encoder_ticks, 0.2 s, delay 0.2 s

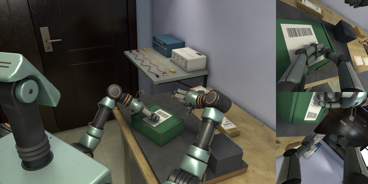R joints 56 -1 78 54 -90 -83, 698 -41 257, 40 82 -41, -46 57 68, 40, tips 0 -29 146, 12 28 147, -12 28 146. L joints 40 -4 95 42 -97 84, 642 50 153, 40 -71 -57, -58 -68 44, 0, tips 0 6 145, 12 -3 146, -12 -3 146. Torso joints 660. Base. Camera -116 -427 772, 70 53 -47, 59 -80 -3
2682,2040,2932,2667,1029,1109,40,0,-29,146,12,28,147,-12,28,146,2501,2007,3125,2529,949,3001,0,0,6,145,12,-3,146,-12,-3,146,660,0,0,2048

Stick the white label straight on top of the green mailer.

2683,2040,2929,2667,1031,1107,40,0,-29,146,12,28,147,-12,28,146,2483,2009,3128,2532,957,2991,0,0,3,144,12,-2,146,-12,-2,146,660,0,0,2048
